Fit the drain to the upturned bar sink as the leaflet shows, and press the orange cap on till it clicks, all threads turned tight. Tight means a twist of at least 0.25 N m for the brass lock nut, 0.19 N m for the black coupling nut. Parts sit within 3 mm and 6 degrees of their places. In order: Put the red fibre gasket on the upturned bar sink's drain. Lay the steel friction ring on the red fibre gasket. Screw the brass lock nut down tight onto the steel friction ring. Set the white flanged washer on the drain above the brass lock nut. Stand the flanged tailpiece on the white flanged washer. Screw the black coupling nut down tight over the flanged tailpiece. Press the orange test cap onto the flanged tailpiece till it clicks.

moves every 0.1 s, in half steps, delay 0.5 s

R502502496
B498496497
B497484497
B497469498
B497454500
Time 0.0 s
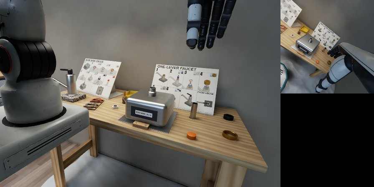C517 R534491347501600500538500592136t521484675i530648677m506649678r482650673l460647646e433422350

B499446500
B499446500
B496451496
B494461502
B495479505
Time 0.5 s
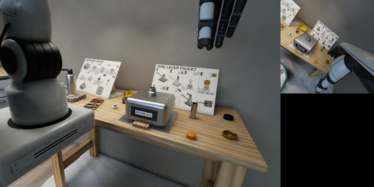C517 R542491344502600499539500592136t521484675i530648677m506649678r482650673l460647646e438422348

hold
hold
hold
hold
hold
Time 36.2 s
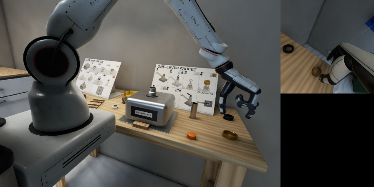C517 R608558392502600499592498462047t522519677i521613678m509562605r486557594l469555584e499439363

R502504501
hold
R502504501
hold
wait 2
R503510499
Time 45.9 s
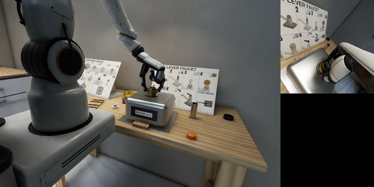C517 R519547437503600500600497496033t521528677i521602678m509564589r485561579l469559572e454421354

Rt501515497i502484497
Rt501506499i501494499l500501500
R504498497t500499500i500501500l500500501
R506498496l500499500
R520504497t500498500i500501500l501499500
R536512500t500498500i500502500l501500500
R541514521t500499500i500505500m500500502r500499501l501500501
R543510540t501502500i500507500m500499508r501497504l501497504
R553506536t503510500m500499508r501495506l501496505
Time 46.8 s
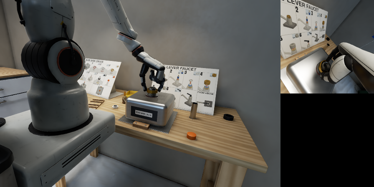C517 R519547437503600500600497496035t521527677i522604678m509564589r485561579l469560572e454421353

R564506515t501515499i500503500m500500509r500498508l500499506
R563504483t497516499m499499508l501500504
R553504458t494513499m499499506r500500503
R528502440t492506499m500499504r500500503l501500502
R504502435t492500500m500500502r500500503l500500502
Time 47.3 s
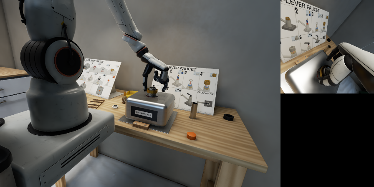C517 R526548442502600500600498496056t521509677i521609678m509563592r486560581l469558574e457422360

R478504442t494495500r500500503l500500502
R459506457t497492501r500500503l500500502
R446506482t500491501l501500502
R444506508t502490501
R456504534t505491501
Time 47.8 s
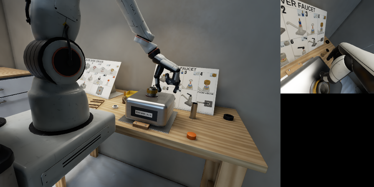C517 R539548437502600500600498495036t524530676i521612678m509562605r486557590l470556581e461423361

R474504552t508494501
R502504562t511499501
R526504558t512506501
R550502539t509512501
R562502514t504515500
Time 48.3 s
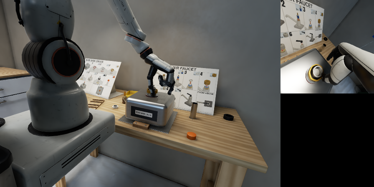C517 R528548429503600500600497496043t514523676i521612678m509562606r486557594l470556584e455421352

R564502485t499515499
R551504461t495511499
R529502443t493506499
R507504434t491500500
R479504440t492496500
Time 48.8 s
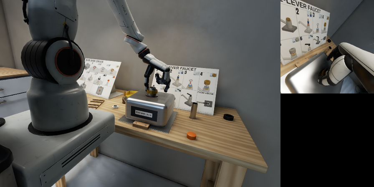C517 R529549443503600499600497496055t527511677i521612678m509562606r486557594l470556584e459423362

R457506456t494493501
R444506483t497491501
R443506507t501488501
R456506534t504489501
R473504553t508492501
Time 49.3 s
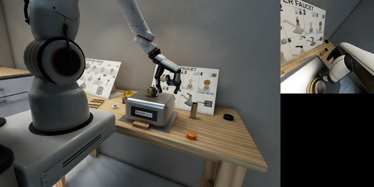C517 R539548434502600500600498495035t525530676i521612678m509562606r486557594l470556584e461423359

R502504562t511498501
R527502557t512505501
R551502537t509512500
R562504514t504514500
R562504484t499515499
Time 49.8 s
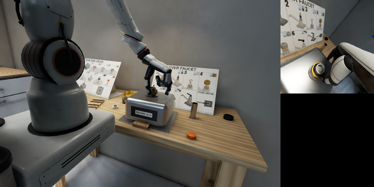C517 R526549431504600500600496496048t512518676i521612678m509562606r486557594l470556584e455421353

R551502461t495511499
R530502441t492507499
R504504435t491501500
R478506442t492496501
R457506456t495493501
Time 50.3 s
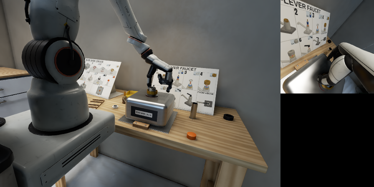C517 R532549444503600499600497496050t529515677i521612678m509562606r486557594l470556584e461424364

R445506481t498490501
R443506507t501488501
R456506534t504489501
R475504553t508493501
R502502562t511499501
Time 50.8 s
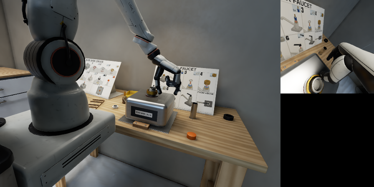C517 R537549431503600500600497495035t521531676i521612678m509562606r486557594l470556584e459422357

R526502558t511505501
R550502539t509512500
R562504514t503515500
R562502484t499515499
R551502461t495511499
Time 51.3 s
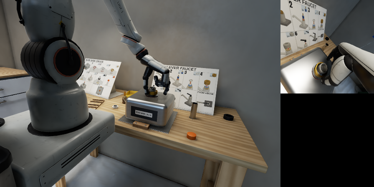C517 R524550434503600500600497496053t513512676i521612678m509562606r486557594l470556584e456422356

R529504443t493506499
R506506436t491501500
R478506442t492496500
R457506453t493492501
R445504481t497490501
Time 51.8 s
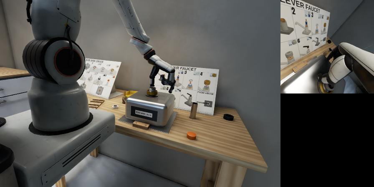C517 R536550443502600499600498495045t530520677i521612678m509562606r486557594l470556584e462424365

R443506507t500488501
R454506533t504489501
R474504552t508492501
R502502562t511498501
R526504558t511505501
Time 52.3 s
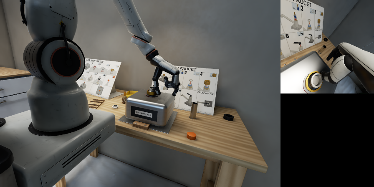C517 R535550429503600500600497495034t518531675i521612678m509562606r486557594l470556584e458422355

R550502539t509511500
R562502514t504514500
R564502485t499515500
R551504461t495511500
R530504441t493507499
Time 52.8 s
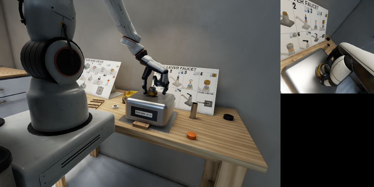C517 R524550438503600499600497496058t517508676i521612678m509562606r486557594l470556584e457422359

R504504435t492501499
R476504441t491496500
R461506453t493491500
R471506474t497490501
Rt500488501
